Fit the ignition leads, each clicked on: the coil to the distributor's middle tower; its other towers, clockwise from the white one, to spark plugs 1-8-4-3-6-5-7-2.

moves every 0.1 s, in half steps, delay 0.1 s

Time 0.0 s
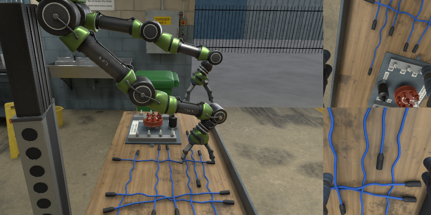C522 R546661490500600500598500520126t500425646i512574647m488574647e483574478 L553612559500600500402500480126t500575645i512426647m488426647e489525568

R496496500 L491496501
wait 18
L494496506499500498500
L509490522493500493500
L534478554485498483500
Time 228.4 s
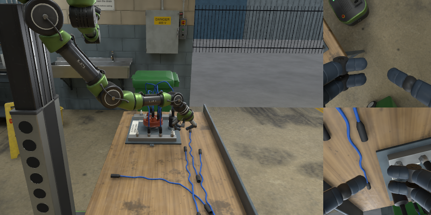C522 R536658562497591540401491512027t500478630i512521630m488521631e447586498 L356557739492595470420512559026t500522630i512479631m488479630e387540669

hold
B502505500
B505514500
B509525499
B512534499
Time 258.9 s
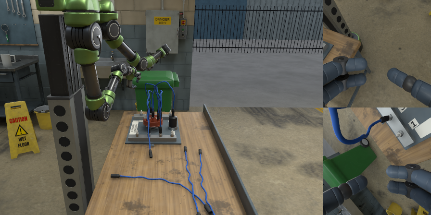C522 R460616654519577560447560440025t500479629i512520631m488520630e423621536 L472617758437571469467512594026t500522630i512479631m488479630e461590690

R578374440574528513500 L636546415485522510500
R601392435567534505500 L632542406486524508500
R616410432561536500500 L626538395489524509500
R626430430556534491500 L619534385491524508500
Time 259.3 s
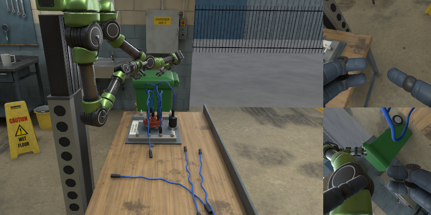C522 R475594645526547584435573479025t500479629i512520631m488520630e421622524 L496625743428564472480519596026t500522630i512479631m488479630e475585684

R628442434550528485500 L612532378492524510500
R619452437542518481500 L605528373494524509500
R609456441537506479500 L595524370495526508500
R603466435528492485500 L589520364497526507500
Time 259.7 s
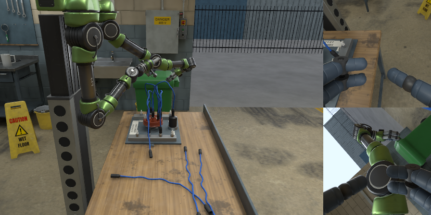C522 R497583634541519589440580511025t500479629i512520631m488520630e420622520 L516631723421558481493522597026t500522630i512479631m488479630e487581673

R600476430521482489500 L580518360497526507500
R586486427512478497500 L566514372499524506500
R573496428506478501500 L553510384499522503500
R561504431500478507500 L543508395501520502500
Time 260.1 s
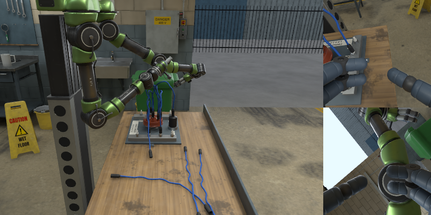C522 R514579623533505594444582515025t500479629i512520631m488520630e422622522 L530635701416554493507524597026t500522630i512479631m488479630e495578660

R561510412497474514500 L542508382501522502500
R565514386496472519500 L545508361501526502500
R565518358492472524500 L545508342501530502500
R561520344489474528500 L542508333503530501500
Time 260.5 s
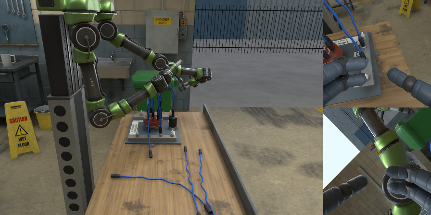C522 R525581607517509598436577504025t500479629i512520631m488520630e428622524 L538637680415553506521523595026t500522630i512479631m488479630e499579647

R556528340486478530500 L533506331503532498500
R556534345482482532500 L526504330502532496500
R558542351481486533500 L514508331501532494500
R561546356479488534500 L508508332501532494500
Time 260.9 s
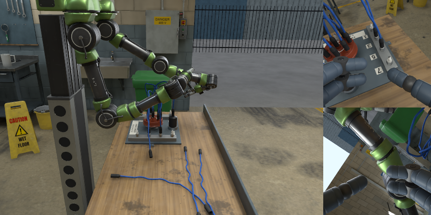C522 R535587580502519598423563489025t500479629i512520631m488520630e438620522 L545638651419553523539521590026t500522630i512479631m488479630e500579629

R565550358477492535500 L498512331500532493500
R569552358476494536500 L491516331499532491500
R572552358473496536500 L480520333497532488500
R573550360473498536500 L473524335496532486500
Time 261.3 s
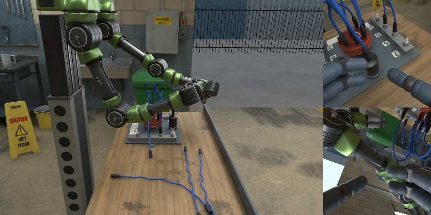C522 R547596555491531595413543478025t500479629i512520631m488520630e454616515 L546641622427557539557518580026t500522630i512479631m488479630e497580612

R572546363473498536500 L461528340495530484500
R572540363472498539500 L454530343493530481500
R571534368471496537500 L444534346490530480500
R565524377469494538500 L436538349485530479500
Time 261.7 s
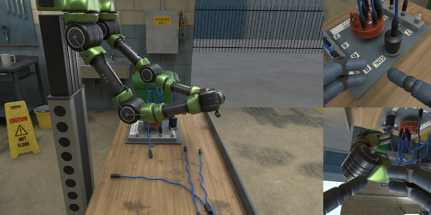C522 R560605530481541589406519472025t500479629i512520631m488520630e471606504 L540646594442565549573514567026t500522630i512479631m488479630e488585597

R555514395470490535500 L426540355481530477500
R544506411472488531500 L417542363477530474500
R531496433476488527500 L405540371471528473500
R519492451478488521500 L394538380466528472500
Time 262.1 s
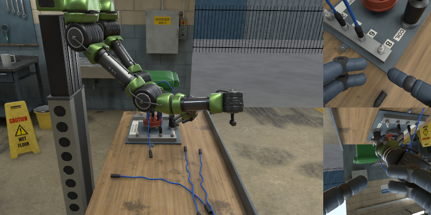C522 R570608511467550580407494465025t500479629i512520631m488520630e489587494 L529654568462577551586509551026t500522630i512479631m488479630e472594588

R508488467482490516500 L379530389461528472500
R502488480486490511500 L367524401457530473500
R498490489 L358516417454530475500
R498494497495496503500 L353516431453530478500
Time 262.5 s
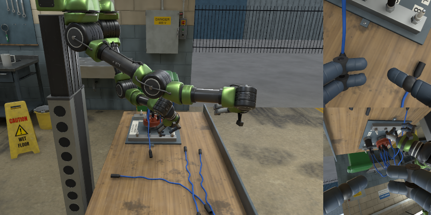C522 R571606505456553573410481460025t500479629i512520631m488520630e498570490 L509660548484592536594503534026t500522630i512479631m488479630e452607591

R497498502 L385538456463522486500
L428568479476514492500
L469580496
L489572502
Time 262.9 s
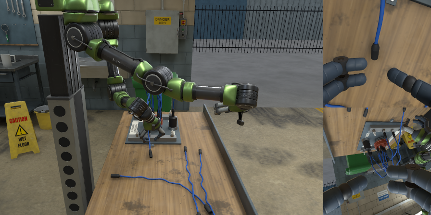C522 R571606505455554571411480459025t500479629i512520631m488520630e500567489 L491667540497598518598499521026t500522630i512479631m488479630e436616603

L497544502
L498522504
hold
hold
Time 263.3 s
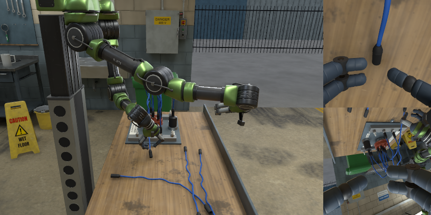C522 R572607504455554572411480459025t500479629i512520631m488520630e500567489 L490675540496598517598500521026t500522630i512479631m488479630e435617604

hold
hold
hold
R495496503
R493496507 L500498504
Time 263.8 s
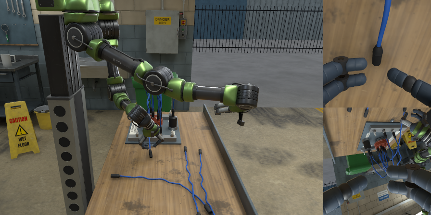C522 R572606505455554572411480459025t500479629i512520631m488520630e500567489 L490675541496598517598500521026t500522630i512479631m488479630e435617604

hold
L499498506
hold
hold
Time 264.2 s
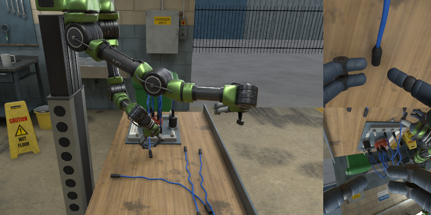C522 R571606505455554571411480459025t500479629i512520631m488520630e500568490 L491675541497598517598500521026t500522630i512479631m488479630e435617604

hold
L498518508503500501500t500502500i500498500m500498500
L498536515504500502500
L497548518506500501500
L496548517
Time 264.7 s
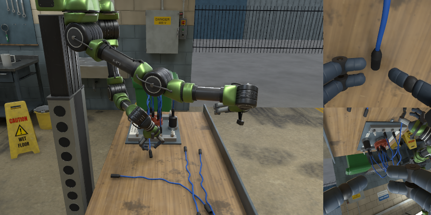C522 R571606505455554572411480459025t500479629i512520631m488520630e500568490 L490679542496598519598500521029t500523630i512477631m488478630e435617605

L497544514
L497536511
L498524508
hold
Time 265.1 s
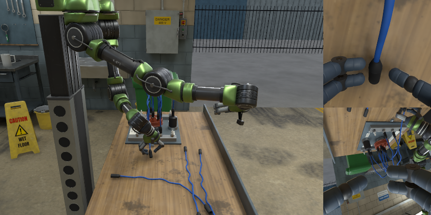C522 R571606505455554572411480459025t500479629i512520631m488520630e500568490 L490687544496598520598500521030t500524630i512477631m488477631e435617605

hold
hold
L498498501t500496500i500505500m500504500
Lt500495500m500505500
Lt500495500i500505500m500505500
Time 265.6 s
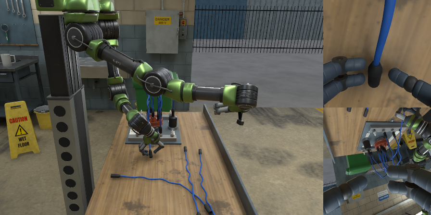C522 R571606505455554572411480459025t500479629i512520631m488520630e500568490 L490687545496598520598500521027t500522630i512479631m488479631e435617605

Lt500495500i500505500m500505500
Lt500495500i500505500m500505500
Lt500495500i500505500m500505500
Lt500495500i500506500m500505500
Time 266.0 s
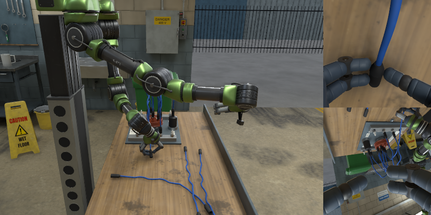C522 R571606505455554572411480459025t500479629i512520631m488520630e500568490 L490687545496598520598500521015t500516630i512484631m488484631e435617605

Lt500496497i500504498m500503498
Lt500487490i500510493m500510494
Lt500480483i500516489m500516490
Lt500479483i500518488m500517489
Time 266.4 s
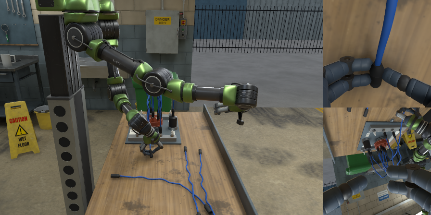C522 R571606505455554572411480459025t500479629i512520631m488520630e500568490 L490687545496598520598500521011t500513628i512486631m488486631e435617605

Lt500481487i500519488m500518489
Lt500484490
Lt500484491i500520487m500519488
L498496501
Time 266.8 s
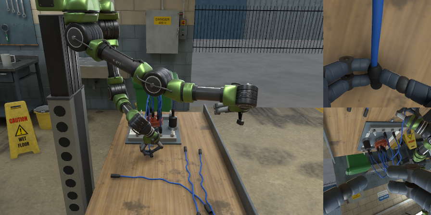C522 R571606505455554572411480459025t500479629i512520631m488520630e500568490 L490687545496598520598500521008t500511624i512485631m488486630e435617605

L498482501
L498462501
L498434504503500501500
L500412512507502500500t500485492i500521486
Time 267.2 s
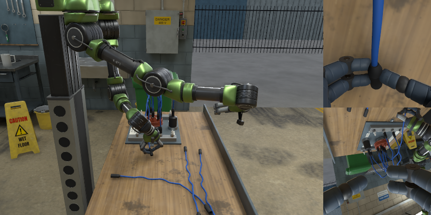C522 R571606505455554572411480459025t500479629i512520631m488520630e500568490 L490684544496598520598500521009t500511625i512485631m488486631e435617605

L508400535525506503500
L519398564547512504500
L535402586560510502500
L552408595566508499500
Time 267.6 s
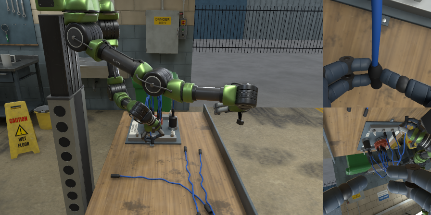C522 R571606505455554572411480459025t500479629i512520631m488520630e500568490 L492667552496593536599498516009t500511625i512485631m488486631e435617605

L578422591564504497500
L600436581564506497500t500485492i500521485m500519486
L615450567562508501500
L613462557561512507500
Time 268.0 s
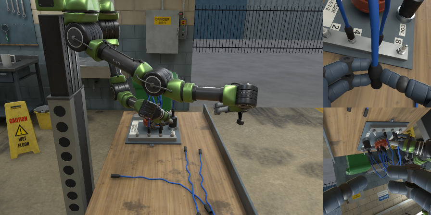C522 R571606505455554572411480459025t500479629i512520631m488520630e500568490 L506654567498573568599492511009t500511626i512485631m488486631e441615600

L587474568558514513500
L551490586554512518500
L520524589537510514500
L503554576t500485493
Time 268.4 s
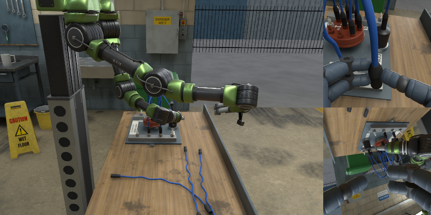C522 R572606505455554572411480459025t500479629i512520631m488520630e499568490 L521649580498546589600499503009t500511626i512485631m488486631e449611596

L498566553
L497558533
L498536515
L497516507
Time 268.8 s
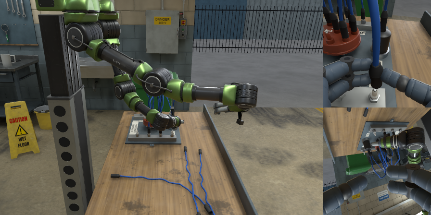C522 R571606505455554571411480459025t500479629i512520631m488520630e499568490 L521659589499541591600501501009t500512627i512486631m488486631e448613600

hold
hold
hold
hold
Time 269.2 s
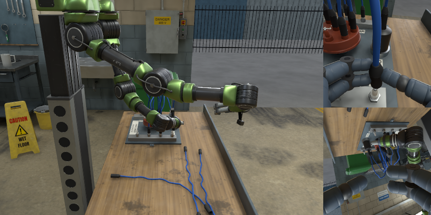C522 R571606505455554572411480459025t500479629i512520631m488520630e499568490 L521660589499541591600500501009t500512627i512486631m488486631e448613601

hold
L498502501502500503500
L498506501503500508500t500484492i500521484m500519485
L498508501502500511500
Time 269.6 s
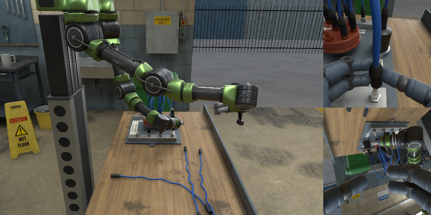C522 R571606505455554572411480459025t500479629i512520631m488520630e499568490 L521661589499541591600501501009t500512627i512486631m488486631e448613600

L499510503501500513500
L499514503
L499516503501500506500
L498520501
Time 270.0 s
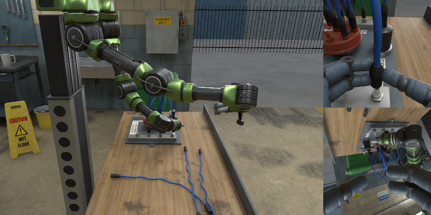C522 R571606505455554572411480459025t500479629i512520631m488520630e499568490 L521663589496540592600508501010t500513628i512486630m488486630e450612599

L498520501
L498520501
L498520501
L498524501
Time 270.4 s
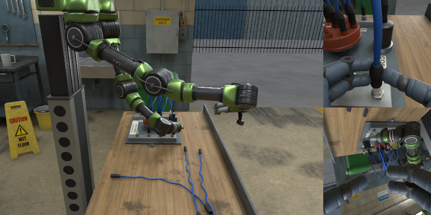C522 R571606505455554572411480459025t500479629i512520631m488520630e499568490 L521666589496539592600509501010t500513628i512486630m488486630e452610597

L498530504
L496534505
L494538506
L494532506t500480484i500518489m500517490
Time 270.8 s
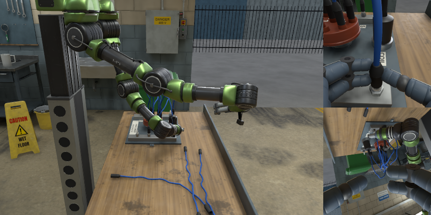C522 R571606505455554572411480459025t500479629i512520631m488520630e499568490 L521670589496539592600508501010t500513628i512486630m488486630e454609595

hold
L494518506
L494512506499500503500
L493510504
